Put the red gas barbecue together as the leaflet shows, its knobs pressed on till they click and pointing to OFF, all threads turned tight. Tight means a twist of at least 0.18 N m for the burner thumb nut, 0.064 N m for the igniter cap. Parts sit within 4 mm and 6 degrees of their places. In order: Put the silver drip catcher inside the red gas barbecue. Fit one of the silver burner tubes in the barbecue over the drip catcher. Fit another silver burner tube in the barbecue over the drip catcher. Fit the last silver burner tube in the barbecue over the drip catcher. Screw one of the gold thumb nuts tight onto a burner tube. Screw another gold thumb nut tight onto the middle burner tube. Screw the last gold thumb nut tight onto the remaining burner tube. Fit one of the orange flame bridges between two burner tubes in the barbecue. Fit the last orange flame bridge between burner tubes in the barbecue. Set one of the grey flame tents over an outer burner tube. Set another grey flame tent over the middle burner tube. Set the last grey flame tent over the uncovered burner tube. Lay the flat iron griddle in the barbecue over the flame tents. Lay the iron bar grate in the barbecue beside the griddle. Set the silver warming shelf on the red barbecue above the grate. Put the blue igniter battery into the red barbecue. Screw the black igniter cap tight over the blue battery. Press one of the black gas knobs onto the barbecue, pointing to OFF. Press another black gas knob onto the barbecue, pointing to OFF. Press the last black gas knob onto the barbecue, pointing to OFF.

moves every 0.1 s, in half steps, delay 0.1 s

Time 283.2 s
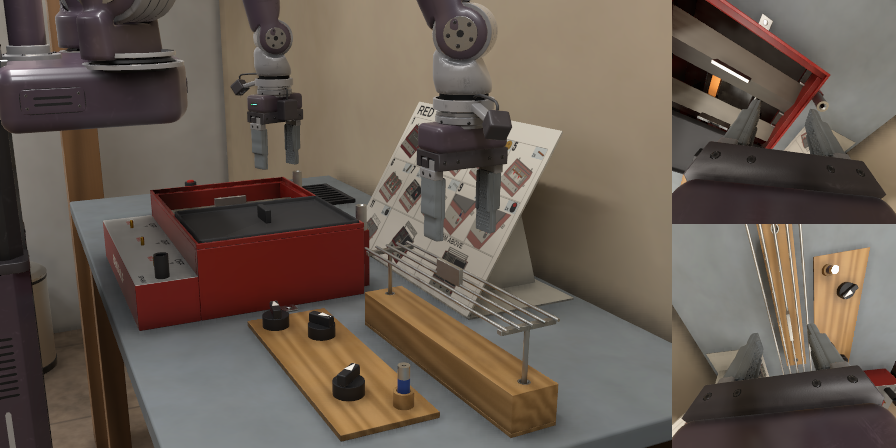C516 R538571473501600500410500456064e500456484 L472576610501600499570500571064e445454602

L497512626502482501500
L499512626502486500500
L497512626
L497510626504502499500
L497510626504516499500
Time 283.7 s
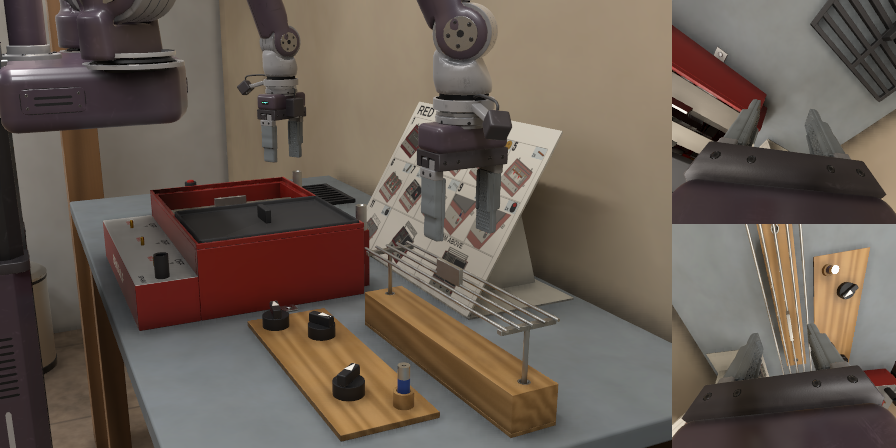C516 R538571473501600500410500456064e500456484 L472579647500600499562501579064e443462627

L497512626502526500500
L499512626502532500500
L499514626502536500500
L499522624502540500500
L497532616504538499500
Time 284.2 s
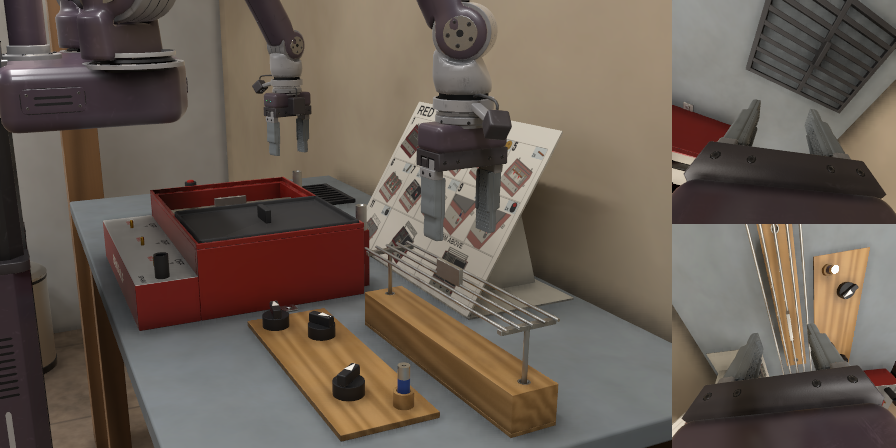C516 R538571473501600500410500456064e500456484 L472583678500600499580501559064e441472641

L496548596504532499500
L496560571502526500500
L497554540502514500500
L499540515
L499522502
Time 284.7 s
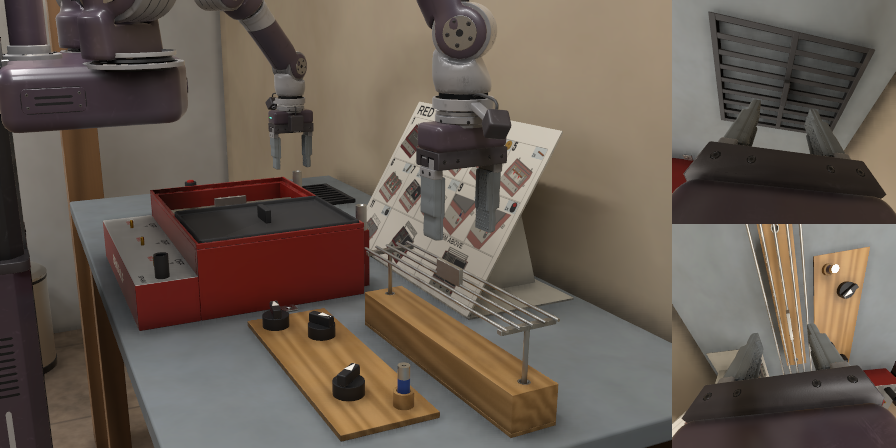C516 R538571473501600500410500456064e500456484 L471595697499600499592501540064e440493653

hold
hold
hold
hold
L498500500500502500466
L496514501
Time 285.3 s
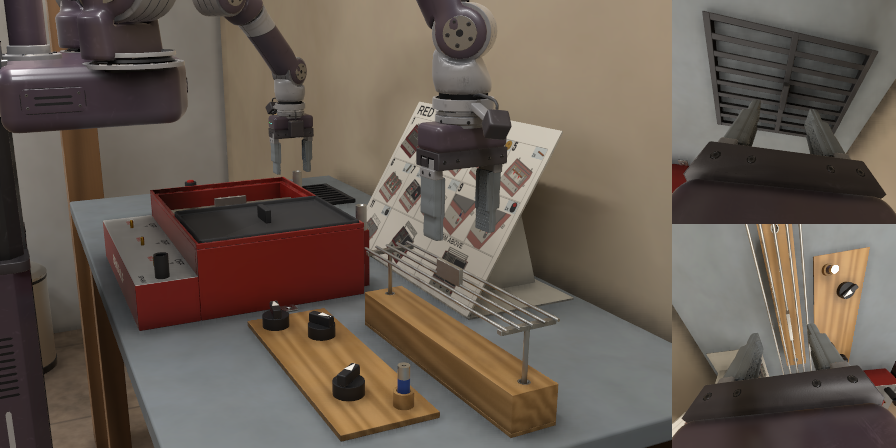C516 R538571473501600500410500456064e500456484 L471597697500600500592500540064e440496653

L495528503500498500500
L495540503
L495544505
L497542503
L498534500
